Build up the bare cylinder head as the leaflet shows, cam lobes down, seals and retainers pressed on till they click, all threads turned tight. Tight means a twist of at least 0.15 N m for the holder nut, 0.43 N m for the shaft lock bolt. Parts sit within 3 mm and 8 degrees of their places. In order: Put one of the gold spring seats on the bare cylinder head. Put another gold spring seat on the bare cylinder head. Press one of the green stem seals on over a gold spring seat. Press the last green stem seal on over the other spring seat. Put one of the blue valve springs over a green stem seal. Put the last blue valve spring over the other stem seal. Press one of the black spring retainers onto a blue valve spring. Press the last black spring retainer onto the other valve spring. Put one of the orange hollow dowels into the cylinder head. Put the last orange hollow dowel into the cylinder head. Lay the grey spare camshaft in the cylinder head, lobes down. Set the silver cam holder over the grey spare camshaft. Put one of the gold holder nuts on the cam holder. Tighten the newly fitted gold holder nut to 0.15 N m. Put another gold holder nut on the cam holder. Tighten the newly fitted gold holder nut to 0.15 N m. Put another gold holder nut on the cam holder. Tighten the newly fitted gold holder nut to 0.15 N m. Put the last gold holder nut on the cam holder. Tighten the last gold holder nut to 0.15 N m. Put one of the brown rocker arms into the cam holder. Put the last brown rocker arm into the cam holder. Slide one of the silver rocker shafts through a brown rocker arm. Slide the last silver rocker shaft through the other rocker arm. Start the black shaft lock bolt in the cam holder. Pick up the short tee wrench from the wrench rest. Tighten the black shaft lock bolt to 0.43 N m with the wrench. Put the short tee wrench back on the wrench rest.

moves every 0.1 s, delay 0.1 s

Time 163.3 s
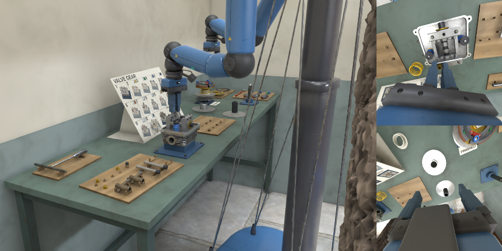C517 R529557710500600500560500580094e571514644 L483584571500600500433500426014e537529512

L501499499500443500500
L500500500501443500500
L500500500501443500500
L500500500500444500500
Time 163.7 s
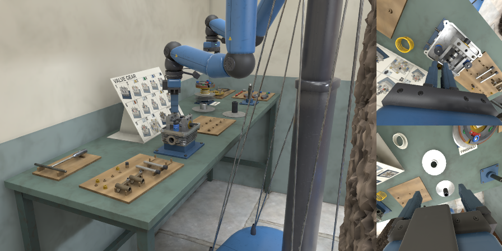C517 R529557710500600500560500580094e571514644 L483584571500600500514500401014e537529512

L500500500500444500500
L500500500500443500500
L500499500500443500500
L500499500500443500500
